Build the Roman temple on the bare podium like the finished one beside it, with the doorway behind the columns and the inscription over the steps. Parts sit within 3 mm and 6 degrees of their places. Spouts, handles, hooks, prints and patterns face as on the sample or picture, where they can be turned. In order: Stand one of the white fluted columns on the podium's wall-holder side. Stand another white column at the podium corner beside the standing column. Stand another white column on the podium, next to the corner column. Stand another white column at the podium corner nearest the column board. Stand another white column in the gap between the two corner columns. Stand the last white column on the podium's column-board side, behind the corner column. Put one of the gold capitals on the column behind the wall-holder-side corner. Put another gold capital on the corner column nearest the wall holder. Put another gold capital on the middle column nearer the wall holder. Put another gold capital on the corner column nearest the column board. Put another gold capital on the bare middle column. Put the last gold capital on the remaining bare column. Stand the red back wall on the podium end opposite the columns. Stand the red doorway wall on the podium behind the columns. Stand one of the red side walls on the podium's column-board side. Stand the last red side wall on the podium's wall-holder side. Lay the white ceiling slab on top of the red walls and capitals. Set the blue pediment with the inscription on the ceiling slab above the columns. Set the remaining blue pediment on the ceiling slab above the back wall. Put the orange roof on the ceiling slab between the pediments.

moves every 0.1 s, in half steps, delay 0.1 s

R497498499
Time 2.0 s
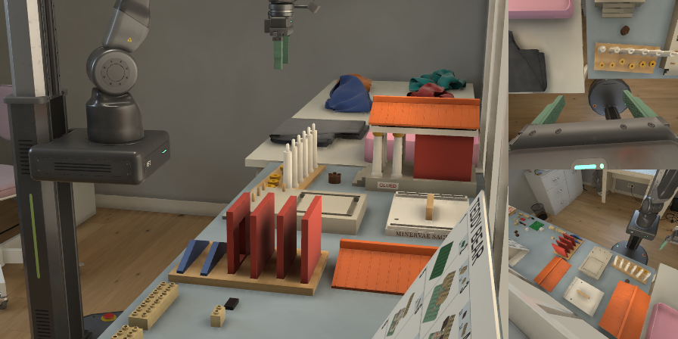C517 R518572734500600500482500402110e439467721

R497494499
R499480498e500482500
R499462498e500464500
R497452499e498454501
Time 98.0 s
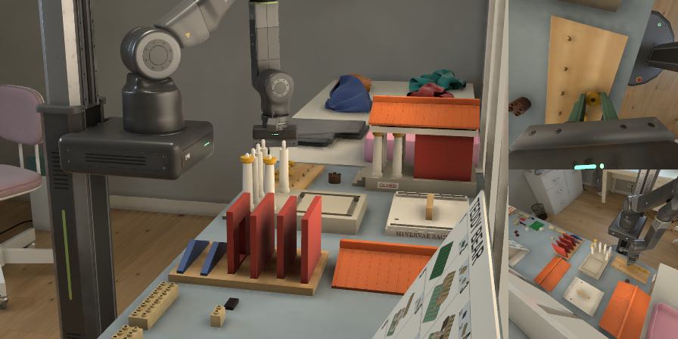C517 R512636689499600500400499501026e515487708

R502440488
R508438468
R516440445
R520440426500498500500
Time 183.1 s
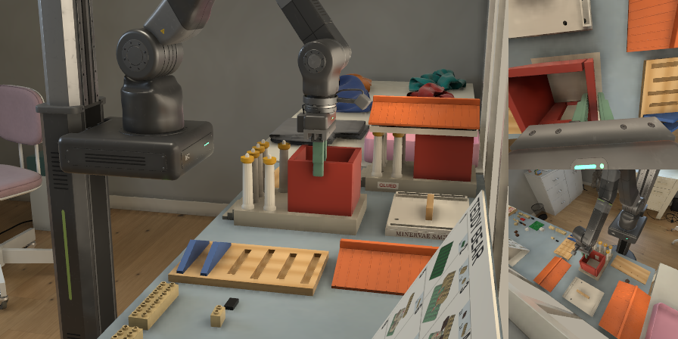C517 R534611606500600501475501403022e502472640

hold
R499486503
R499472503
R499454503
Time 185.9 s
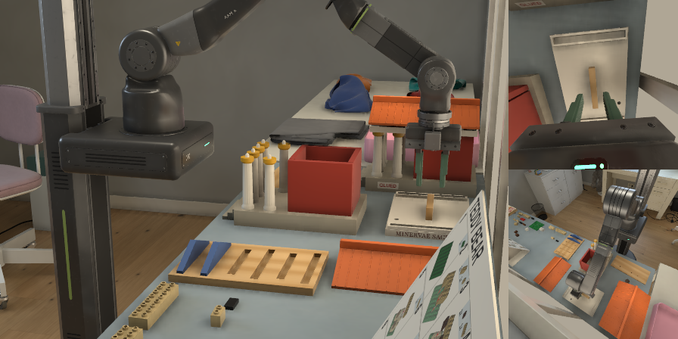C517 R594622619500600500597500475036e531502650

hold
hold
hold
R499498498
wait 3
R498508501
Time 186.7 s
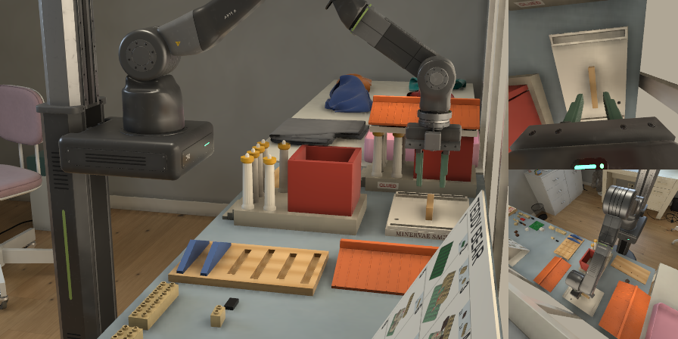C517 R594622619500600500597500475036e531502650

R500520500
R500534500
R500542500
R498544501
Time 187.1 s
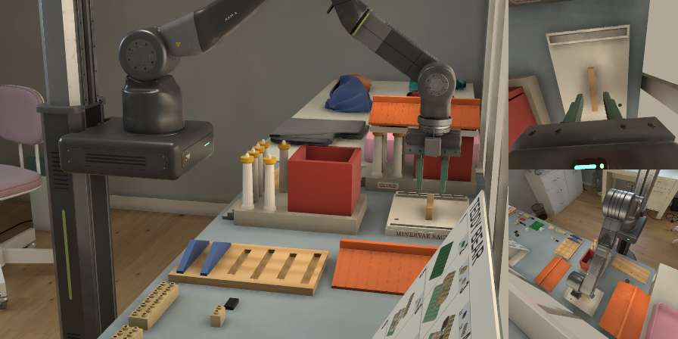C517 R594626619500600500597500475036e533505650

R496540502
R498530501
R497520499
R497508499
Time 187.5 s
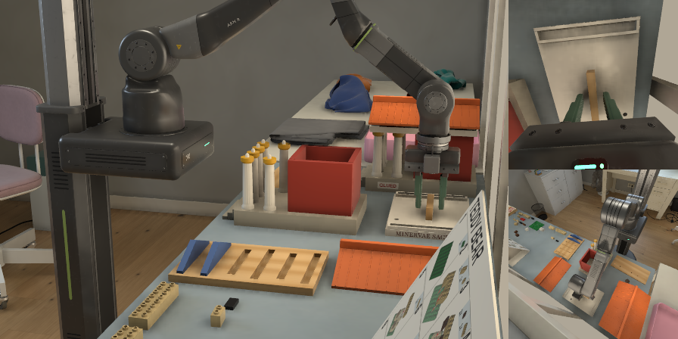C517 R594635619500600500597500475036e535510649

hold
hold
R498498501500500500463
hold
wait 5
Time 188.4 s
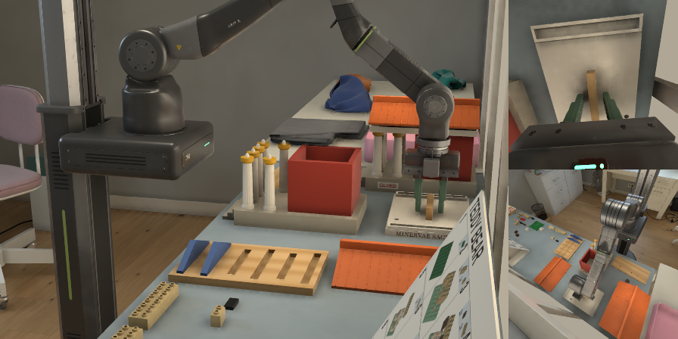C517 R594636619500600500597500475036e536511649

hold
hold
hold
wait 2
R500486500
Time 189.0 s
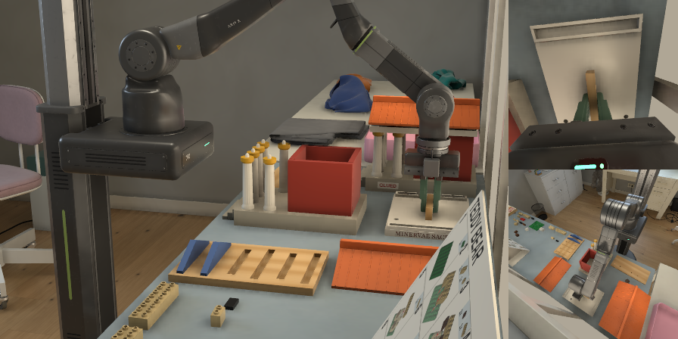C517 R594636619500600500597500475013e536511649

R500470500
R500442500
R498418501
R498400501
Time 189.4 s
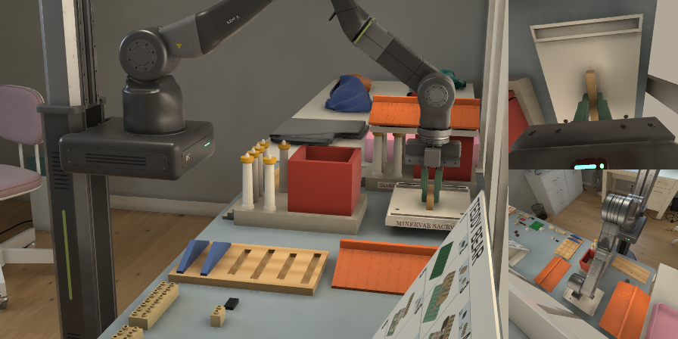C517 R594628619500600500597500475013e534507649

R498392501
R496392502
R494400501
R487422501
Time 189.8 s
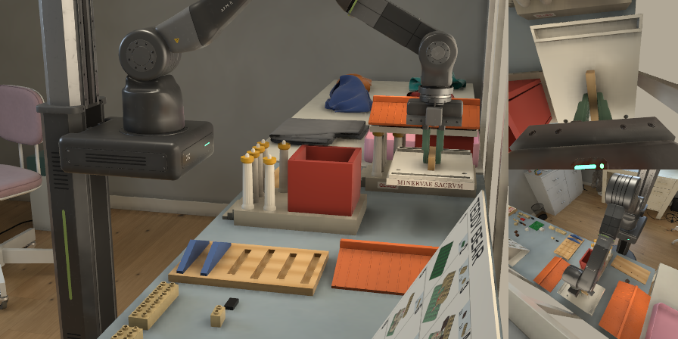C517 R594606619500600500597500475013e527494651

R481444502500502500500
R475464502500512500500
R470474502500524500500
R456478504500536500500
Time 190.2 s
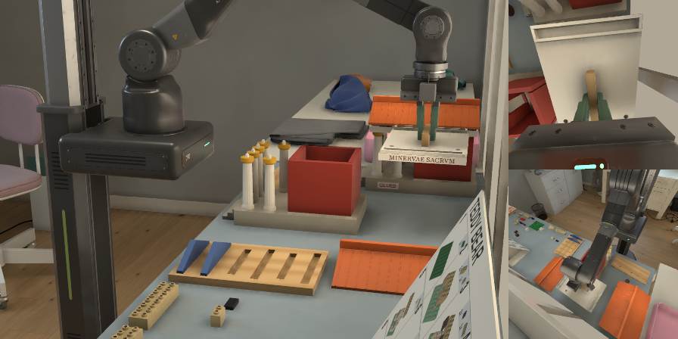C517 R590596619500600500595500469013e520486652

R440478506501544502500
R427480507500550500500
R421484508500552500500
R419486509500552500500
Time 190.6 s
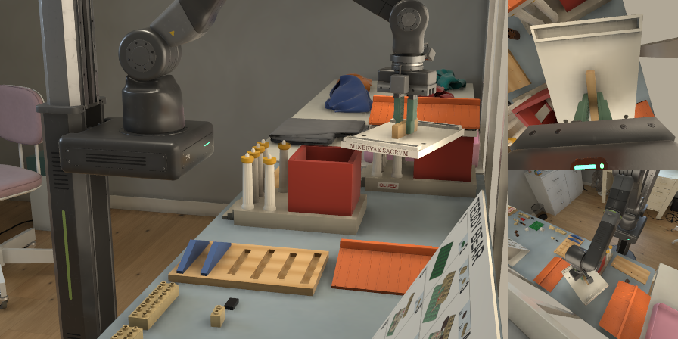C517 R577592620501600500579499439013e513477653

R419486509501552502500
R419486509501552502500
R418486507500552500500
R418486507500552500500
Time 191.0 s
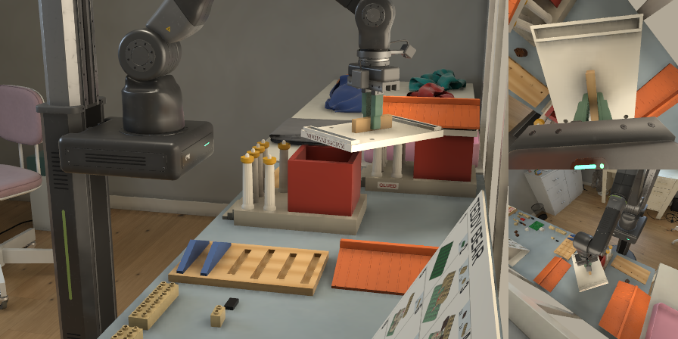C517 R560590622500600500549500413013e502469654

R418486507500552500500
R419486509500552500500
R419486509501552502500
R423488507501550502500
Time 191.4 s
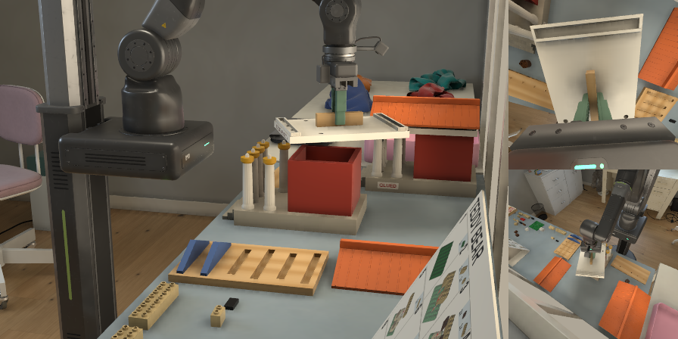C517 R543588624501600500512500401013e491461656

R431492506500548500500
R448498505500538500500
R465504504500528500500
R476518504500516500500
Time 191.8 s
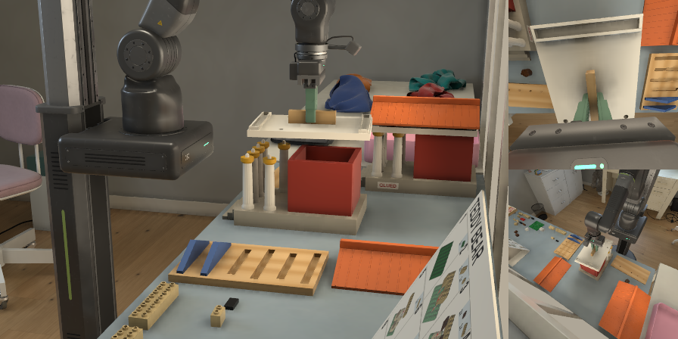C517 R530587625500600500480500402013e482457657

R479528502500508500500
R486532502
R494526501
R496514502
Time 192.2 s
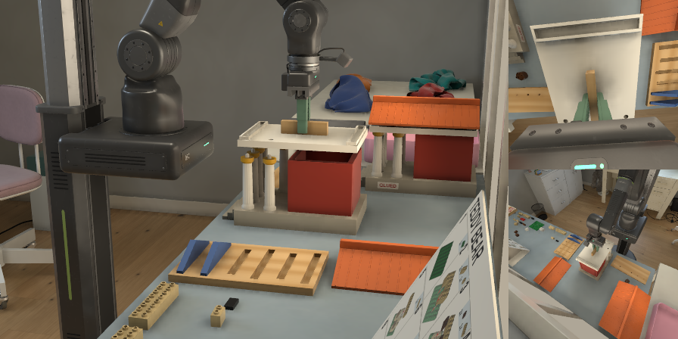C517 R526594625500600500474500403013e484458656

hold
hold
hold
R498498501
R496502502
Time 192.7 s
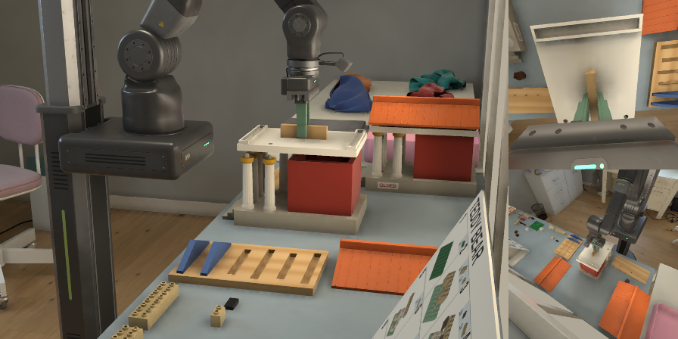C517 R526595625500600500474500403013e486459655

R496506500
R496508502
R498508501
R498508501
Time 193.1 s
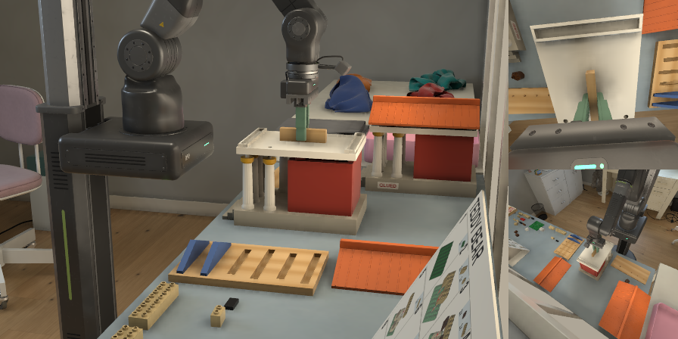C517 R526597625500600500474500403013e487459655

R498508501
R498508501
R498504501
hold
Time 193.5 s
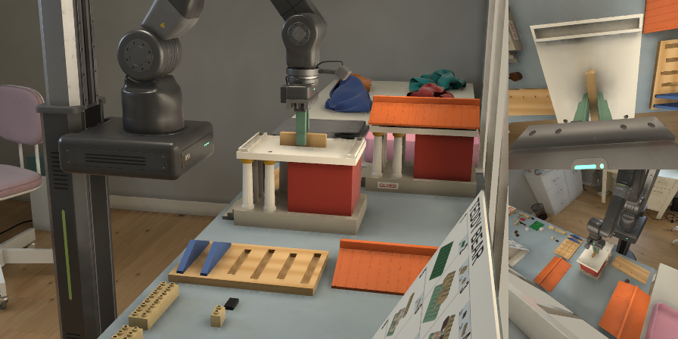C517 R526599625500600500474500403013e489461654

hold
R498502501500500500511
hold
hold
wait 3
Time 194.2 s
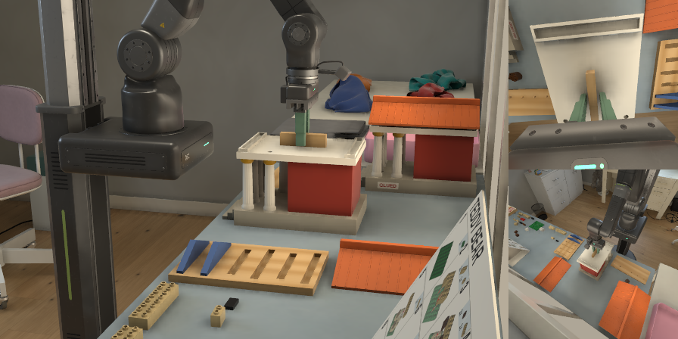C517 R526600625500600500474500403024e490461654

hold
hold
R498484501
R498468501
R498448501
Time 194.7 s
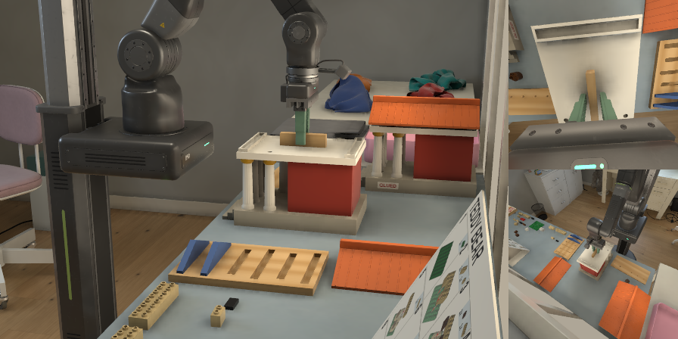C517 R526598625500600500474500403024e489460654

R495438498
R490448491500506500500
R481470482500514500503
R469496463500526500500
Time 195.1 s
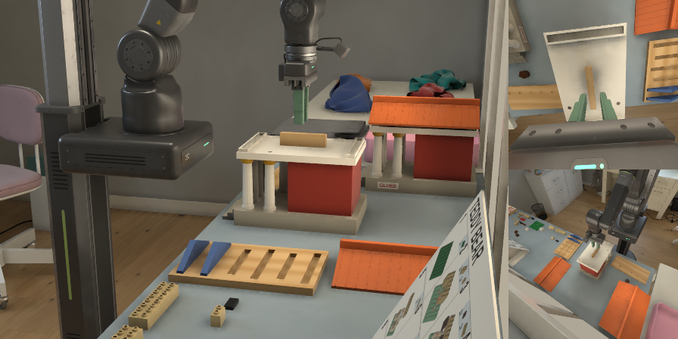C517 R524587624500600500471500404024e479455657

R455514445500538500504
R442528431500548500500
R436534423500554500504
R433538420500556500500
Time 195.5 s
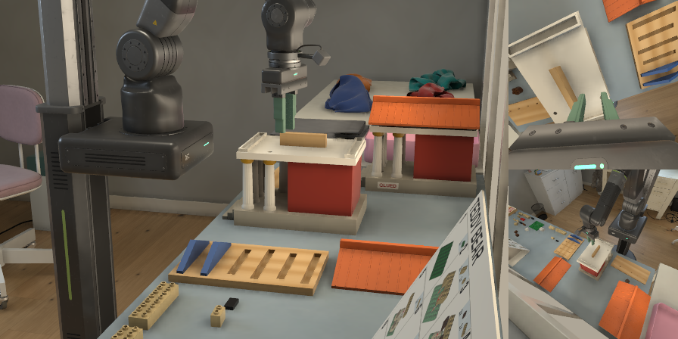C517 R514591611500600500444501417029e477456651

R432538418498556501500
R432540418498556501500
R433540420498556501500
R433538420498556501500
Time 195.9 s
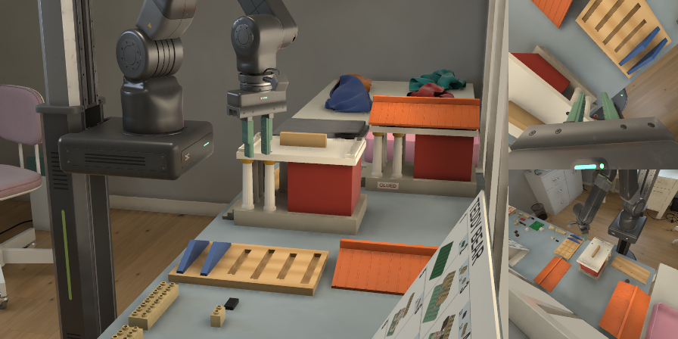C517 R500599594500600501415501447029e478460637

R433538420498554501500
R431540421498554501500
R433540420498556501500
R436540421500556500500
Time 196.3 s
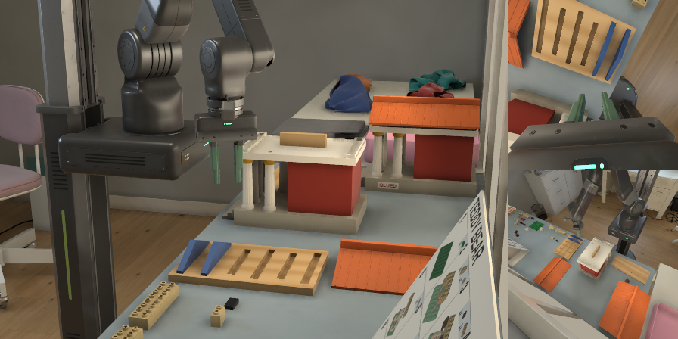C517 R486608576500600500401500485029e476467621

R437542425500554500500
R449550441498542501500
R466556460498528501500
R483550481498514501500
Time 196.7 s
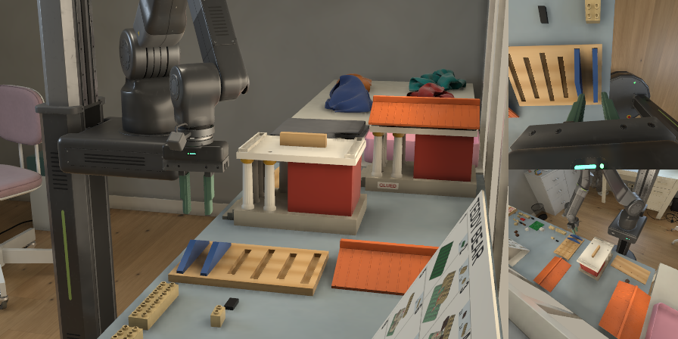C517 R474618562500600500402500520029e472476605

R492534492498506501500
R498516501
R499504503
hold
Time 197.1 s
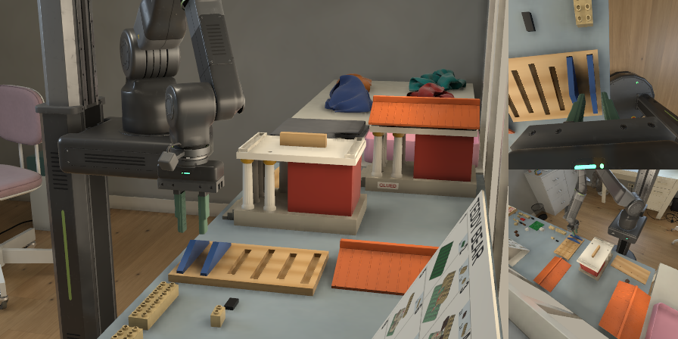C517 R472625560500600500403500525029e473482598

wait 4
R502498504
hold
hold
hold
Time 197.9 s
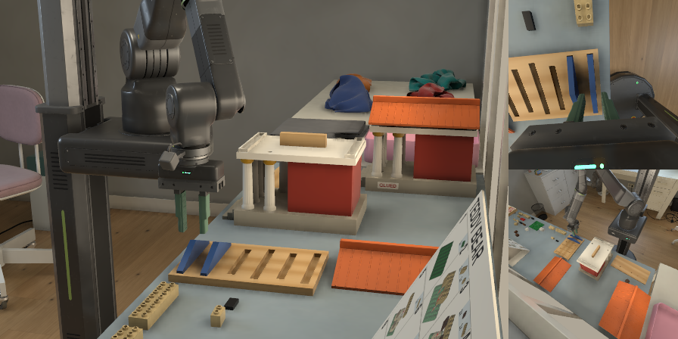C517 R473625560500600500403500525029e473482599

R498510501
R499522498
R499532498
R498538501
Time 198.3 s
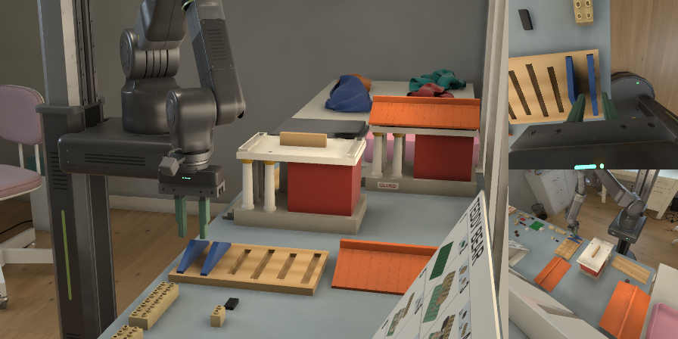C517 R473628559500600500403500525029e473484597

R499532503
R501522502
R501510502
hold
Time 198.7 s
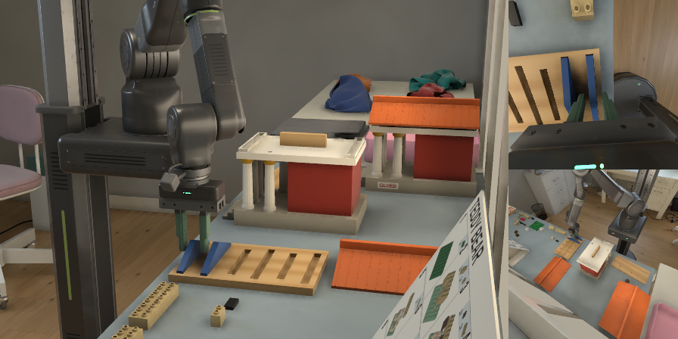C517 R473634560500600500403500525029e475489593

hold
R498498501500500500470
hold
hold
hold
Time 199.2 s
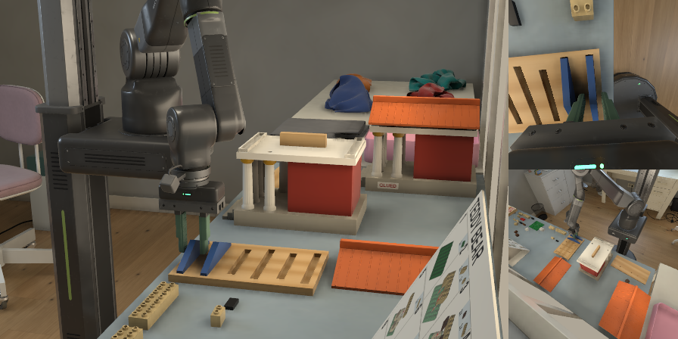C517 R473634559500600500403500525029e475489593

hold
hold
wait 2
R499484503
R500466504
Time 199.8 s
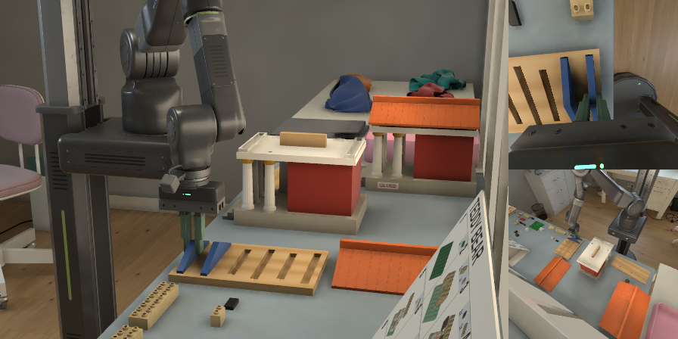C517 R472634559500600500403500525010e475489593

R503442512
R507422521
R514412542
R522412560
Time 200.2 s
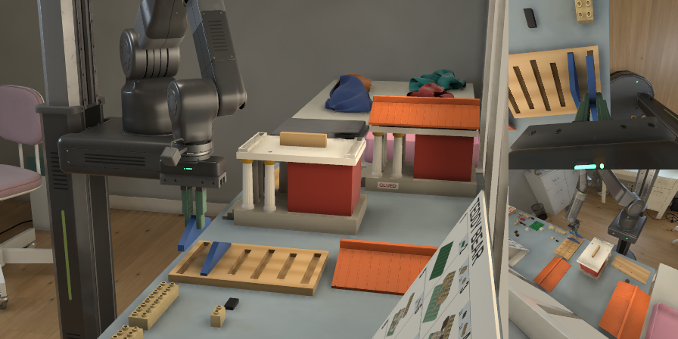C517 R474621562500600500403500525010e473480600

R526416576
R528420581
R530426585
R531432587
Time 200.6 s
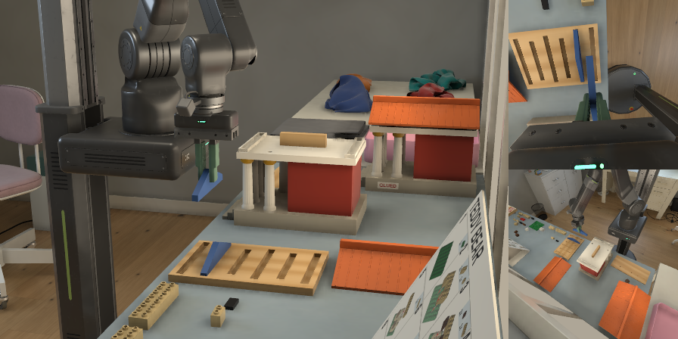C517 R479603578500600499403500525010e471465620

R532440591
R533446597
R534452601
R537458602502502499500
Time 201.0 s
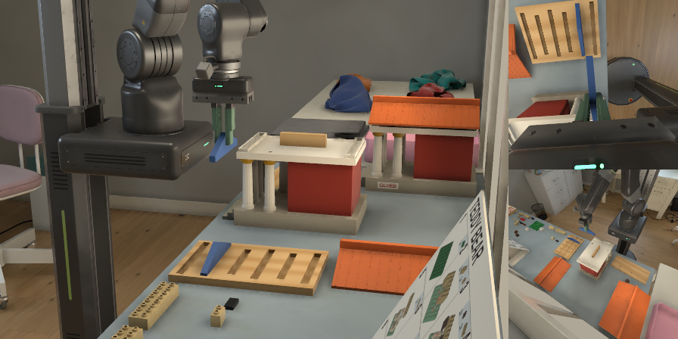C517 R486591598500600499403500525010e467455641

R538466603
R539472605
R537482602
R534492594
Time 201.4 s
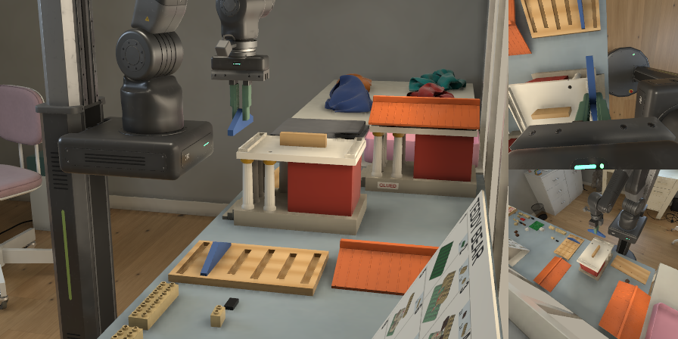C517 R494584620500600499403500525010e460450658

R526516571
R519536549
R512542523
R506534508
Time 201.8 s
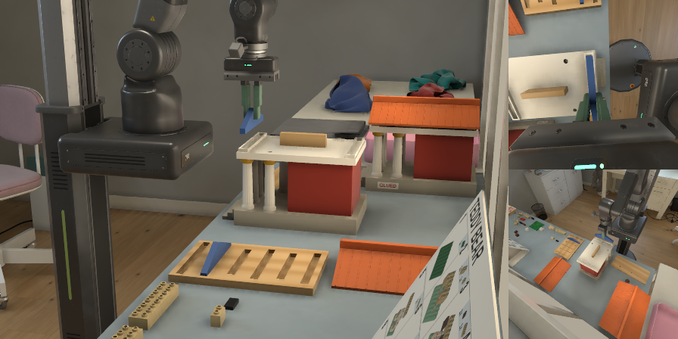C517 R499588633500600500403500525010e461449663

R501518502
hold
hold
hold
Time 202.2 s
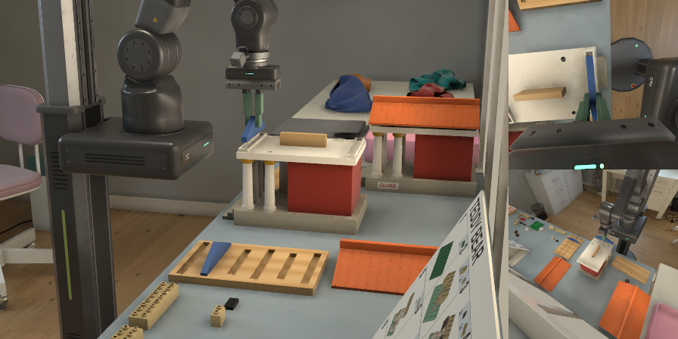C517 R500592634500600500403500525010e467451662

hold
hold
R499500498
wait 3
R499502498
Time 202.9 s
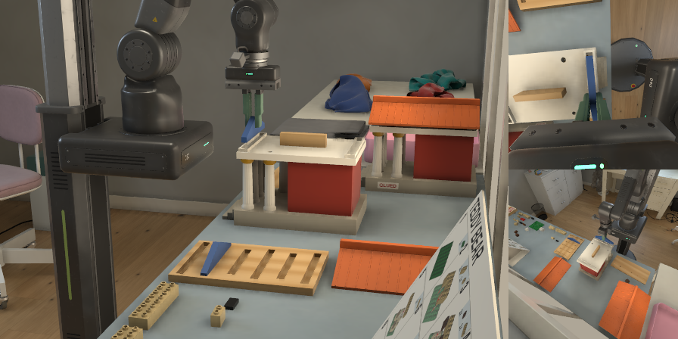C517 R500592633500600500403500525010e467451661

R498506496
R499508494500502500500
R499508494
R498510496
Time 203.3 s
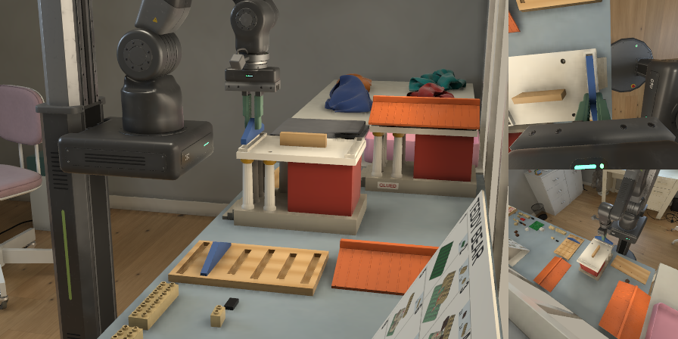C517 R499593633500600500403500526010e469452660

R497510499
R498510501
R500510500
R500510500
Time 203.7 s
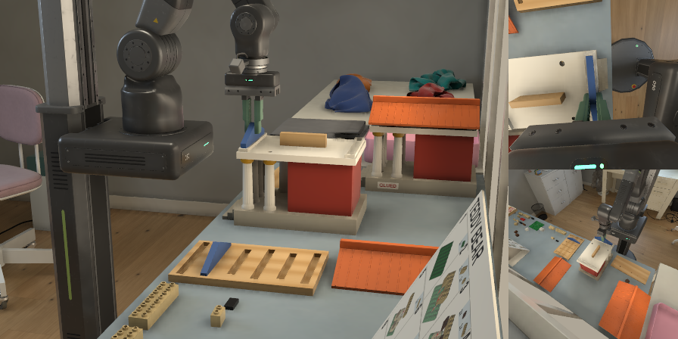C517 R499595632500600500403500526010e471452659

hold
hold
R498502501500500500512
hold
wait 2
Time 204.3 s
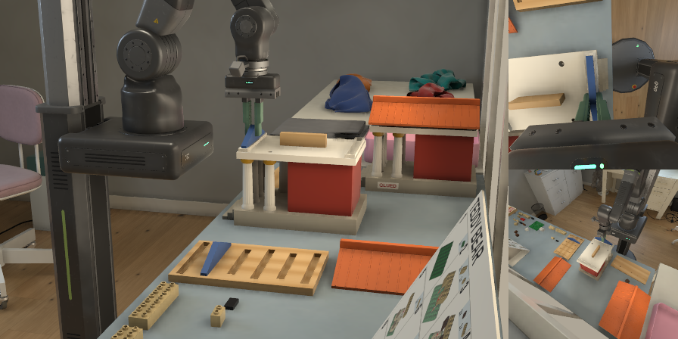C517 R500596632500600500403500526010e473453659

hold
hold
hold
hold
R501486502
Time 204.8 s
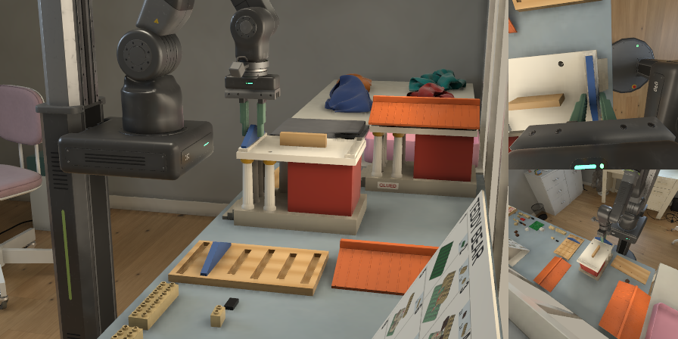C517 R499596632500600500403500526022e473453659

R500470500
R497450499
R497440493
R493454475
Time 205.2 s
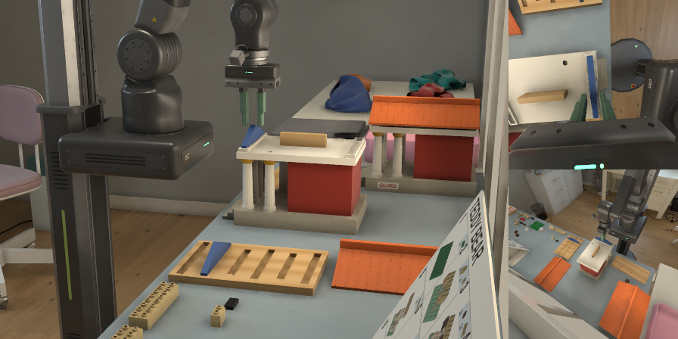C517 R499589632500600500403500526022e466451661

R489480455
R486510432
R482532416498500501503
R481544406
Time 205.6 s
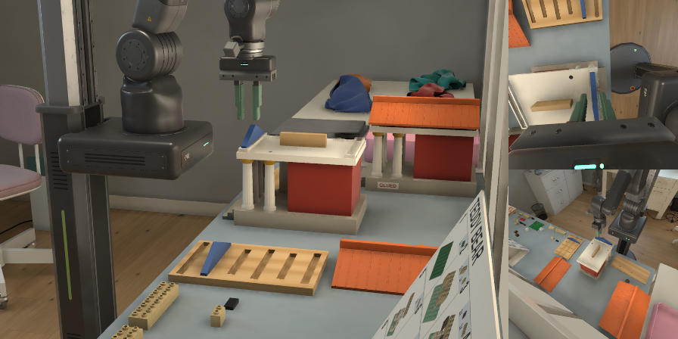C517 R497586620500600500404500526022e461450659

R479548400498498501504
R478548398
R476548399
R477548401
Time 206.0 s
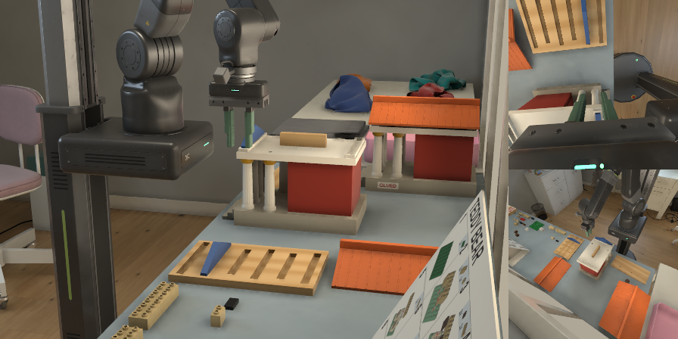C517 R493596599500600500403500525026e472456642

R478548398
R478548398
R479548400500498500503
R480548402
